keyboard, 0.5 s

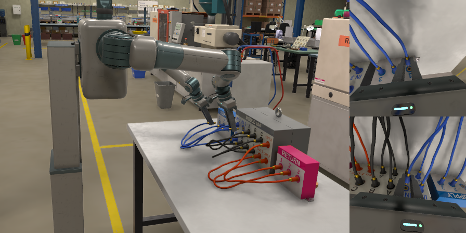R 314 558 1722, 32 94 10, -29 0 96, 17. L 230 613 1999, 48 87 15, -30 0 95, 17. Base. Camera 1544, 1 28 96, 100 -3 0

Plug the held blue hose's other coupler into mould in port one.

R> d22 f1 w6 k1 x17 L> d23 w8 i1 x17
